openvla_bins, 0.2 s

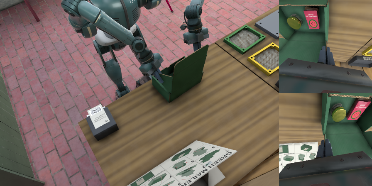R 107 -64 982, 54 71 44, 62 -70 36, 2. L 297 -197 1028, 25 83 49, 93 -35 13, 2. Base. Camera 957, -9 -53 -84

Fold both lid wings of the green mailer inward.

134 122 133 129 151 160 0 119 131 128 121 108 94 0 128 128 128
